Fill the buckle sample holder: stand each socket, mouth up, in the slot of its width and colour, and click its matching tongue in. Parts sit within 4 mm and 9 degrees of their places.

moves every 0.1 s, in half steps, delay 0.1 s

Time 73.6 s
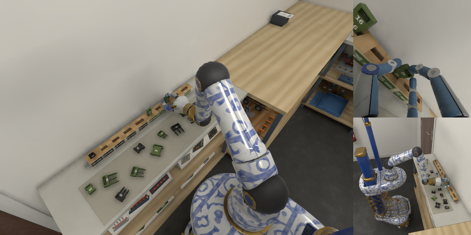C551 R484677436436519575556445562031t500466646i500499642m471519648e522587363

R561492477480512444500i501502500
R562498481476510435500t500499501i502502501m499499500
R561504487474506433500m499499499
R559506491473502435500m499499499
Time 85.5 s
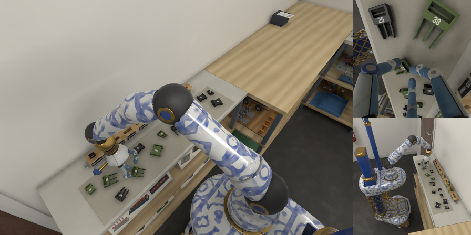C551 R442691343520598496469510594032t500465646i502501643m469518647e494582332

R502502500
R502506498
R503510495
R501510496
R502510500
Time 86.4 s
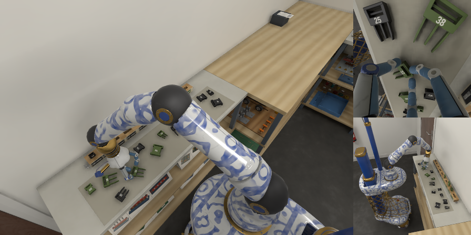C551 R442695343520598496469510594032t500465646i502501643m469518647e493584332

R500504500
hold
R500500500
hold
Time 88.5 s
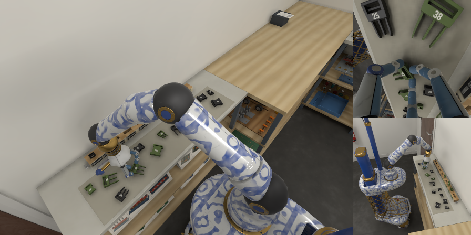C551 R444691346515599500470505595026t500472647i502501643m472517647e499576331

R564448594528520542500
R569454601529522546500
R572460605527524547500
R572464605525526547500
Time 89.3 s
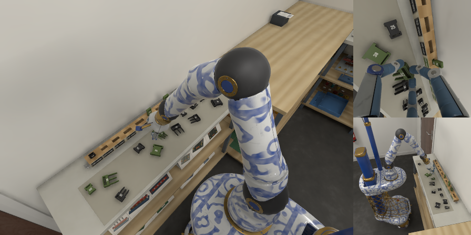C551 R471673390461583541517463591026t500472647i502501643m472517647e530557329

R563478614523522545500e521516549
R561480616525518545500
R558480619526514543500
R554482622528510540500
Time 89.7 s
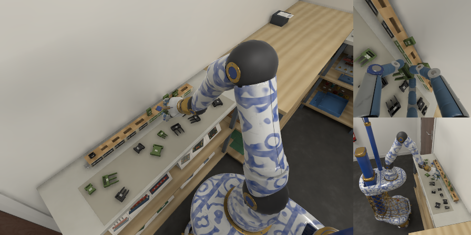C551 R485668415446559560543458580026t500472647i502501643m472517647e535561341

R546488621530502538500
R537492618531496532500
R523496604529494522500
R510502585524494515500
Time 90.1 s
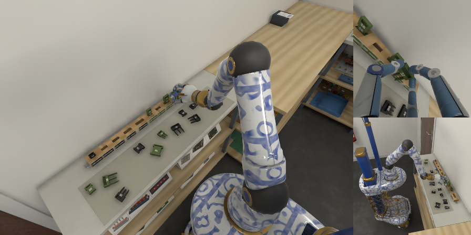C551 R494664440435531569554455571026t500472647i502501643m472517647e541574359

R496506559517494508500
R489508538510496501500
R488506518
R493504507502500500500
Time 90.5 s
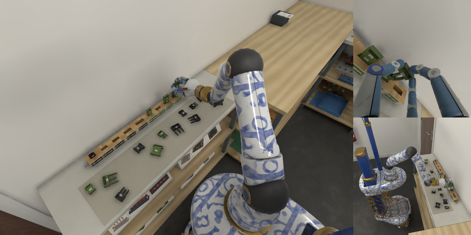C551 R493665451431521570553450568026t500472647i502501643m472517647e541582365

R498500500
hold
hold
R496504501504498497500
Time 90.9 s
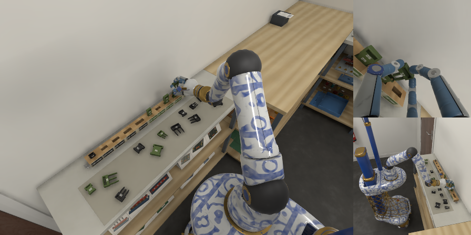C551 R493665451431521570554450568026t500472647i502501643m472517647e541582365

R494508499506496497500
R496508499504496497500
R500506500
R500508500
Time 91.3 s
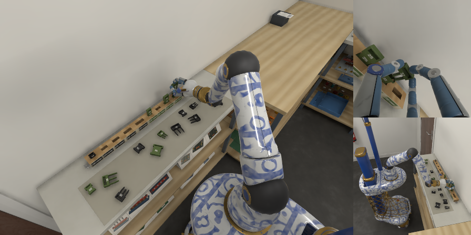C551 R492666451430520569551447568026t500472647i502501643m472517647e541583366

R500510500e490508503
R500512500
R500512498
R500512500
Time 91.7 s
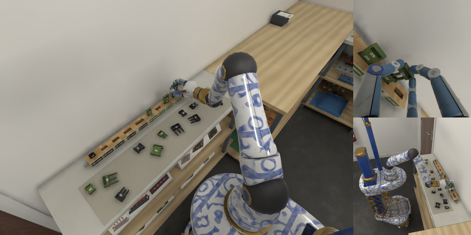C551 R492669451430520569551447568026t500472647i502501643m472518647e540585367

R500514500
R500512500
R500510500
R500510500
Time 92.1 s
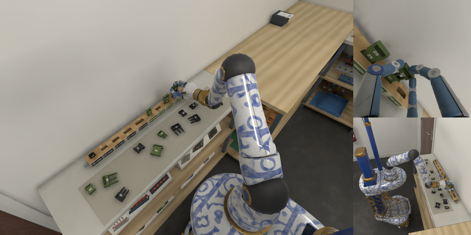C551 R492671451430520569551447568026t500472647i502501643m472518647e539587369

R500512500
R500512500
R500510500
R500510500
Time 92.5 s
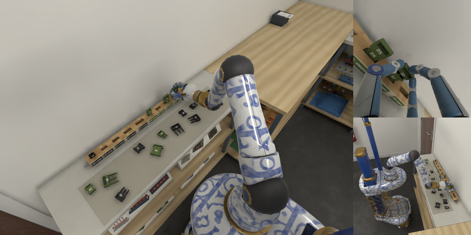C551 R492674451430520569551447568026t500472647i502501643m472518647e539589370

R500510500
R500508500
R500506500
R500506500
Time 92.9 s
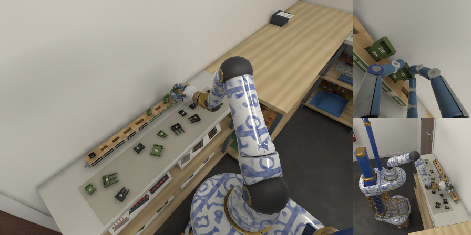C551 R492675451430520569551447567026t500472647i502501643m472518647e539590370

R500508500
R500508500
R500508500
R500510500
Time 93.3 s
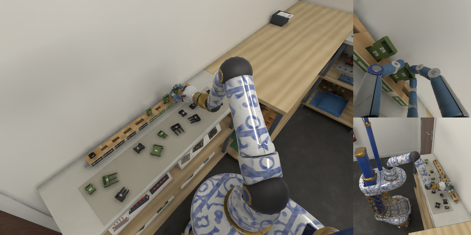C551 R492676451430520569551447567025t500473647i502501643m473519647e539591371

R500500500
Rt500498499
Rt500497499i500499499
Rt500497499
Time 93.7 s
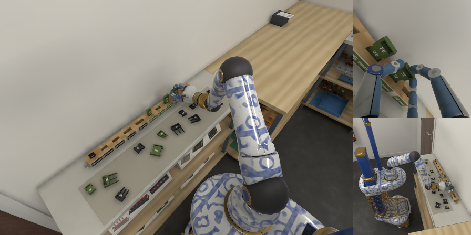C551 R492676451430520569551447567026t500470646i502501643m473518647e539590371

hold
Rt500502500
Rt500505500i500501500
hold
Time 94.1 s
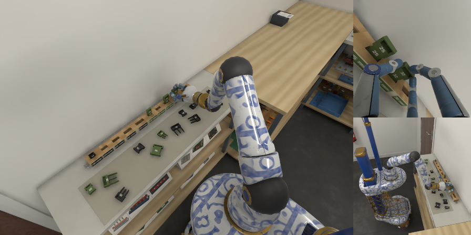C551 R492676451430520569551447567027t500469646i502501642m475517647e539590371

R500500500
hold
hold
Rt500495500m496502500
Rt500494500
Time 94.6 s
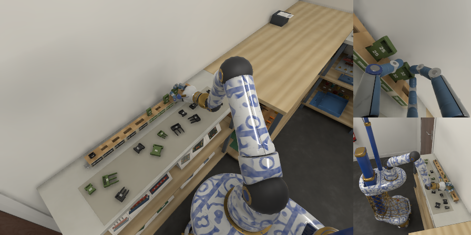C551 R492676451430520569551447568027t500470647i502502642m474517647e539590371

Rt500494500
Rt500498500m498501500
Rt500501500
Rt500502500m501500500
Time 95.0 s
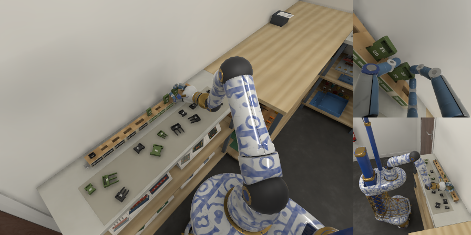C551 R492676451430520569551447568033t500464647i502502642m470519647e539590371

Rm500499500
hold
Rt500499500m499499500
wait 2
R514492488501504492500m499500500
R529486480501508478500
R535486479504508457500
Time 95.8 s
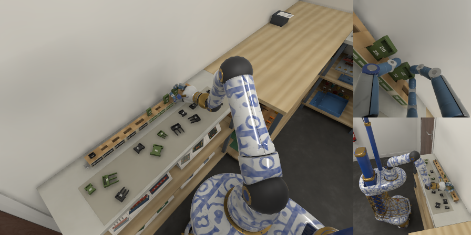C551 R494675450433523570550445566033t500464647i502502642m469518647e539586368

R534494485505506439500
R533500491505504424500
R531504493504500419500
R532506497500494417500
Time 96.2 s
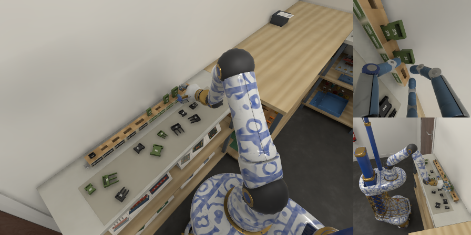C551 R502675447451547573522425563033t500464647i502502642m469518647e531575356

R530508500494488418500
R529512502487484421500
R527512504484482428500
R527512504481482438500
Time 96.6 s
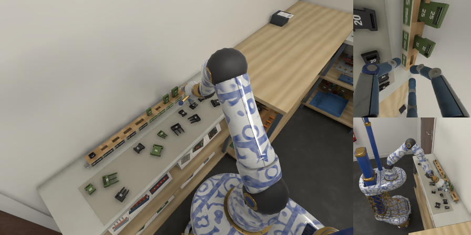C551 R508678446477571566473430566033t500464647i502502642m469518647e527572351

R523508507481484450500
R522506509480482456500
R519510507474478461500
R521514505469476464500
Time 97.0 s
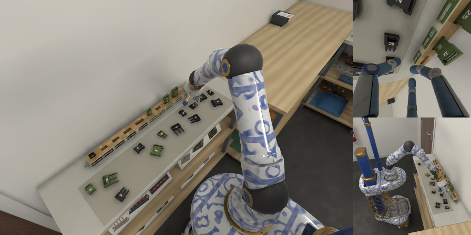C551 R513680447496583555446452569033t500464647i502502642m469518647e538573357

R521516505465472467500
R521520505461470469500
R521522505458468474500
R519524505461468481500
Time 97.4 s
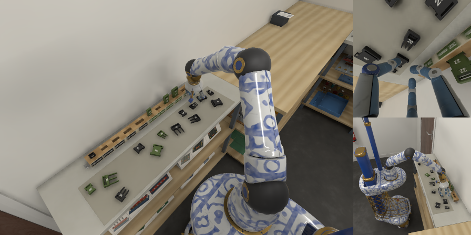C551 R518684447508594533424484563033t500464647i502502642m469518647e548582366

R517524504468472486500
R512526502477480491500
R507524503485488494500
R502514502493494497500
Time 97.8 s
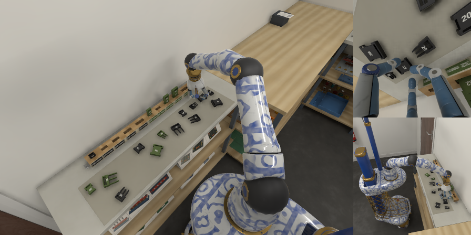C551 R522689448514598512413506548033t500464647i502502642m469518647e549595374

hold
hold
hold
R500502500
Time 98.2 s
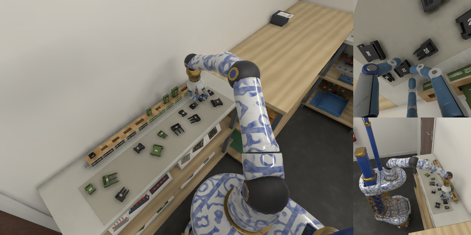C551 R522691448515598510411509545033t500464647i502502642m469518647e548597375

R498504500
R496508503
R495508505
R496510503
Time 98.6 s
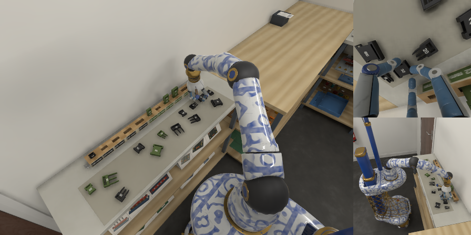C551 R521693448515598509411509545033t500464647i502502642m469518647e547599376

R498510500
R500512500
R500510500
R500508500
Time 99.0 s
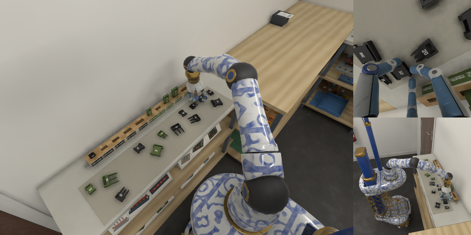C551 R521695448515598510411509545033t500464647i502502642m469518647e547600376

R500506500
R502504500
hold
hold
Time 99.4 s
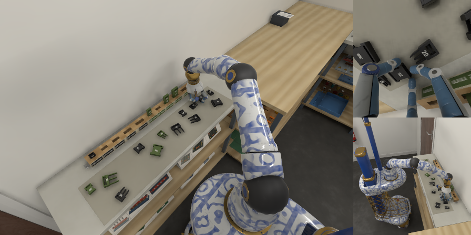C551 R521696448515598510411509545033t500464647i502502642m469518647e547600377

hold
Rt500507499m504497500
hold
Rt500506500m504497500
Rt500504500m505497500
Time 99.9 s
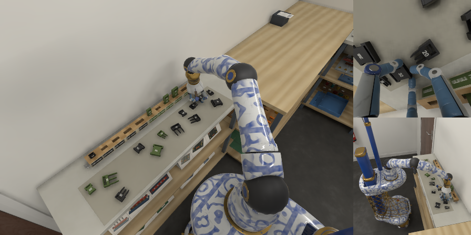C551 R521696448515598510411509546028t500469647i502502642m471517647e547600377

Rt500506500m505497499
Rt500507499m506496499
Rt500508498m506496498
Rm506495498
Rt500506497m505494498
hold
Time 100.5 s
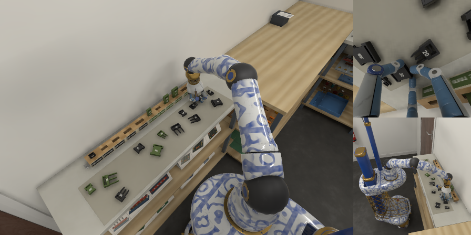C551 R521696448515598510411509546026t500472647i502502642m472518647e547600376

hold
hold
R491480495502498502500
R482458484505498503500e510462484
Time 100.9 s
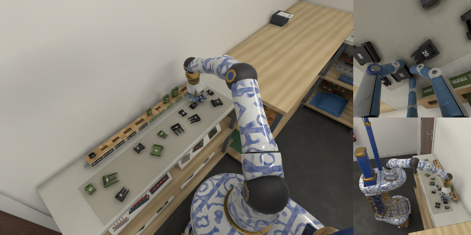C551 R521696448515598510411509545027t500472646i502502642m471518647e547599376

R461444465512502514500
R442446446520510527500
R427452428524520541500
R420462421524530551500
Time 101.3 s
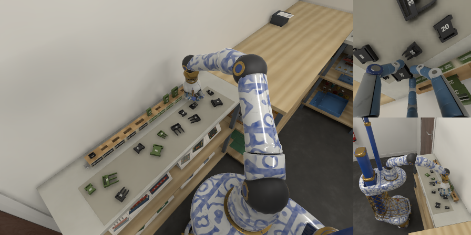C551 R511685440502598521413491549026t500472646i502502642m472518647e551581366

R420470421518534558500
R420476423514536559500
R421482427511536559500
R421486428507534560500
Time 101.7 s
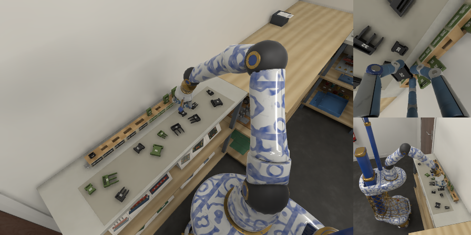C551 R493678425472588538440453565026t500472646i502502642m472518647e547567352

R419488429503534560500
R417488429501534563500
R413490430499534565500
R409492430498532567500
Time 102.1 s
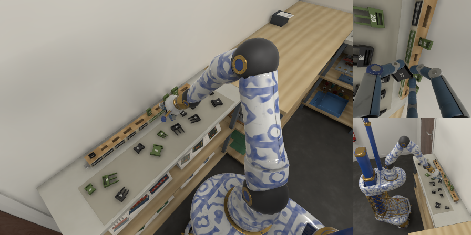C551 R475675410449569551483434573026t500472646i502502642m472518647e535563344

R405494431497530565500
R402494433497528565500
R400496440497524565500
R404500449499518563500
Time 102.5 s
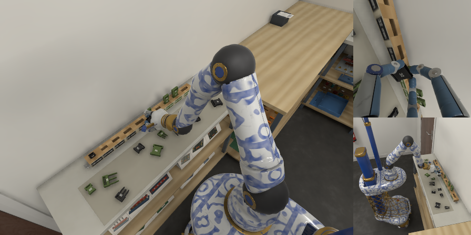C551 R458673398436546561525437574026t500472646i502502642m472518647e526568347

R412504464499514553500
R424508479501508538500
R445510494503504524500
R464510505502502514500
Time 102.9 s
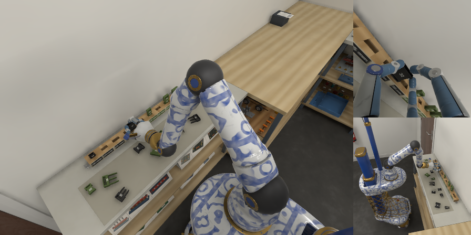C551 R438673391431520569555453569026t500472646i502502642m472518647e511586355

R482506505
hold
R498500500
hold
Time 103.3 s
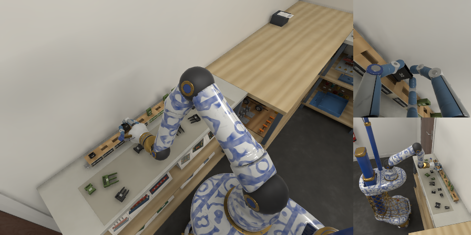C551 R435674392430517570557455568026t500472646i502502642m472518647e510588356

hold
R502502498499500496500
R502504498499502494500
R500506498
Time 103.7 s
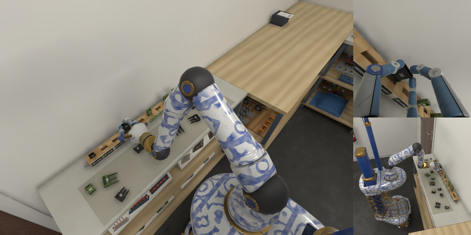C551 R435675392431519570556454568026t500472646i502502642m472518647e510588356

R500508500
R502508502
R503506504
R503504504
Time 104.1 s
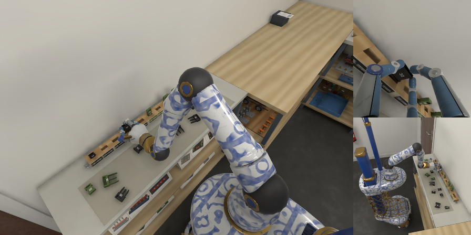C551 R435676392431519570557453568026t500472646i502502642m472518647e509589356

R502504502
R500506498502500498500
R495508497505500495500
R495508495507500493500
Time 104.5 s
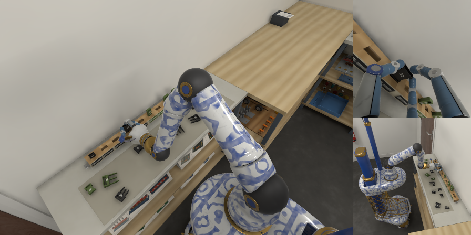C551 R435678392432519570556452568026t500472646i502502642m472518647e508590356

R495510495505500493500
R497510496503502495500
R500510500504502497500
R500508500
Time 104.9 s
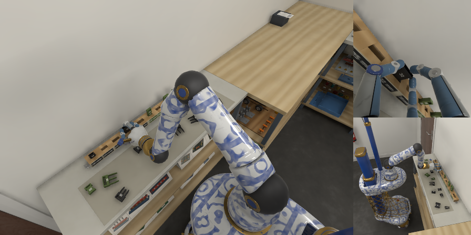C551 R434680391433519571554448565026t500472646i502502642m472518647e506592356

hold
hold
hold
hold
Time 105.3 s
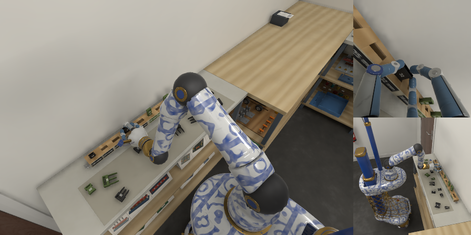C551 R435681391433519572554447565026t500472646i502502642m472518647e505592356

Rt500494500m498501500
Rt500495499m496502500
Rm496502500
Rt500494500m498501500
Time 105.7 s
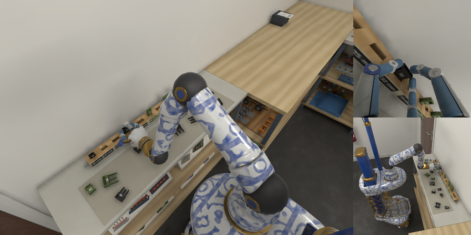C551 R434681391433519572554447565032t500468645i502502642m469519648e505592356

R500500500t500496500m500499499
Rt500498501
hold
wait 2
R523492489497498496500
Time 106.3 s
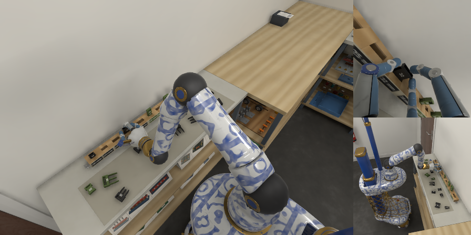C551 R434681391433519572554447565034t500464646i502502642m469518647e505592356

R550486481493498493500
R585484488475502492500
R612490504452510493500
R628494522437520497500
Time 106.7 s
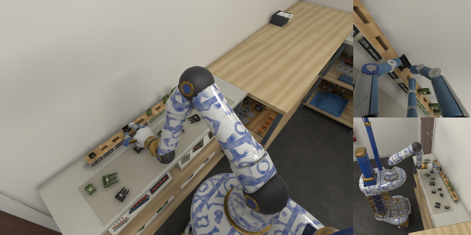C551 R444679388434527570552450569034t500465646i502502642m469518647e512585355

R630500534428532502500
R625504543424542505500
R618506546426548505500
R610506549430552504500
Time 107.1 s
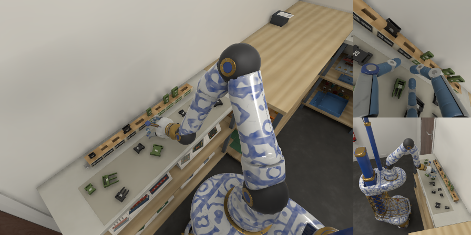C551 R473680395448562559571492570034t500465646i502502642m469518647e541565349

R606508549432556504500
R600510550434560503500
R594510549436562503500
R588510548437562501500
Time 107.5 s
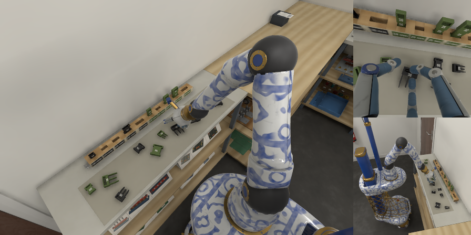C551 R495683404465584541592522533034t500465646i502502642m469518647e548562345

R585510546439564501500
R581512545441564496500e456530531
R579516545443562494500e469544549
R570518538449556493500
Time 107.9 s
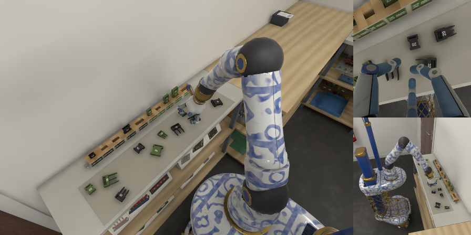C551 R513686413477596514594526479034t500465646i502502642m469518647e540567351

R555520531458546492500
R539522521471532494500
R522522511481518497500
R511514505492510497500
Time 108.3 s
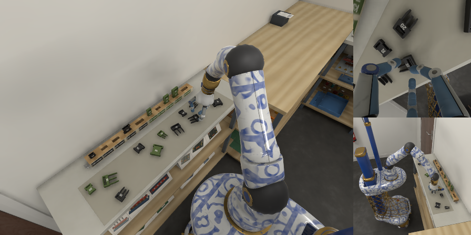C551 R524690418481598493584512447034t500465646i502502642m469518647e538577360

R504506501498504498500
R500500500500500500500
hold
hold
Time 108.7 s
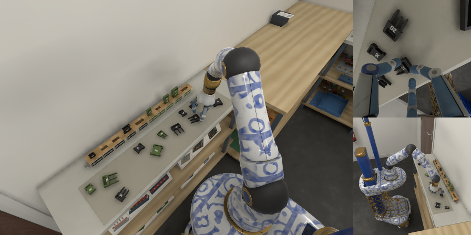C551 R524692418482598491582510444034t500465646i502502642m469518647e538577361

R500504502
R499508504
R499510506
R500510502
